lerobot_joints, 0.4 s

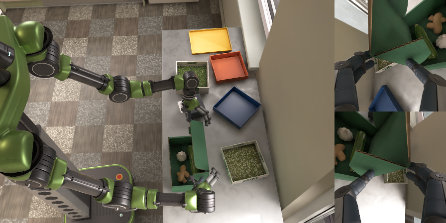R joints 11 30 66 28 -107 -42, 687 -181 221, 44 72 -54, 70 11 71, 64, tips 0 -41 145, 12 40 147, -12 40 147. L joints 2 34 59 28 -103 -42, 702 86 221, 35 -77 -54, -67 19 -71, 64, tips 0 42 146, 12 -39 146, -12 -40 146. Torso joints 757. Base. Camera 512 -622 1634, 2 50 -87, 99 -12 -5
{"right_j1.pos": 11.5, "right_j2.pos": 30.2, "right_j3.pos": 66.2, "right_j4.pos": 27.9, "right_j5.pos": -107.4, "right_j6.pos": -42.5, "right_grip.pos": 51, "right_thumb_x.pos": 0.0, "right_thumb_y.pos": -41.3, "right_thumb_z.pos": 145.4, "right_index_x.pos": 11.5, "right_index_y.pos": 39.7, "right_index_z.pos": 146.7, "right_middle_x.pos": -11.5, "right_middle_y.pos": 39.8, "right_middle_z.pos": 146.6, "left_j1.pos": 2.2, "left_j2.pos": 34.4, "left_j3.pos": 58.9, "left_j4.pos": 28.0, "left_j5.pos": -103.1, "left_j6.pos": -41.7, "left_grip.pos": 51, "left_thumb_x.pos": 0.0, "left_thumb_y.pos": 41.7, "left_thumb_z.pos": 145.9, "left_index_x.pos": 11.5, "left_index_y.pos": -39.4, "left_index_z.pos": 146.3, "left_middle_x.pos": -11.5, "left_middle_y.pos": -39.9, "left_middle_z.pos": 146.3, "t1.pos": 757.4, "forward.pos": 0.0, "left.pos": 0.0, "turn_left.pos": 0.0}

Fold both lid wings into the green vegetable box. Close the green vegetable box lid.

{"right_j1.pos": 11.8, "right_j2.pos": 19.5, "right_j3.pos": 78.7, "right_j4.pos": 28.0, "right_j5.pos": -99.9, "right_j6.pos": -54.6, "right_grip.pos": 50, "right_thumb_x.pos": 0.0, "right_thumb_y.pos": -41.5, "right_thumb_z.pos": 145.3, "right_index_x.pos": 11.5, "right_index_y.pos": 39.9, "right_index_z.pos": 146.8, "right_middle_x.pos": -11.5, "right_middle_y.pos": 39.5, "right_middle_z.pos": 146.7, "left_j1.pos": 2.1, "left_j2.pos": 23.1, "left_j3.pos": 73.0, "left_j4.pos": 27.9, "left_j5.pos": -96.4, "left_j6.pos": -52.6, "left_grip.pos": 51, "left_thumb_x.pos": 0.0, "left_thumb_y.pos": 41.4, "left_thumb_z.pos": 145.3, "left_index_x.pos": 11.5, "left_index_y.pos": -39.1, "left_index_z.pos": 146.4, "left_middle_x.pos": -11.5, "left_middle_y.pos": -40.3, "left_middle_z.pos": 146.3, "t1.pos": 757.4, "forward.pos": 0.0, "left.pos": 0.0, "turn_left.pos": 0.0}
